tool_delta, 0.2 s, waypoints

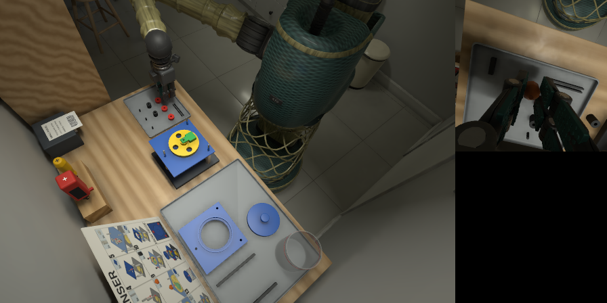R -169 816 687, 0 100 0, 61 0 -79, 20. Camera 879, 8 88 47, 100 -9 0

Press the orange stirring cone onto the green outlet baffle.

R487541468500500500480
